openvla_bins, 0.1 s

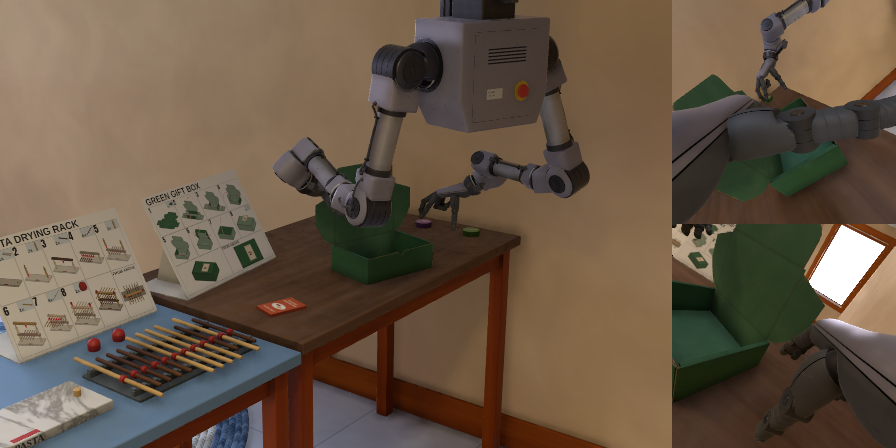R 312 -12 2850, -32 92 22, -88 -37 30, 92, tips 15 -8 124, 25 97 127, 5 101 126, -11 40 66, -27 37 60. L 5 -7 2593, 21 92 34, -77 37 -52, 93, tips 115 2 63, 26 -106 124, 5 -106 126, -16 -107 122, -39 -101 104. Base. Camera 1707, 0 -96 -28

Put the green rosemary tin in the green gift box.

132 126 132 127 142 129 245 128 128 128 128 128 128 128 128 128 128 128 128 128 128 128 128 128 128 128 128 128 246 128 128 128 128 128 128 128 128 128 128 128 128 128 128 128 128 128 128
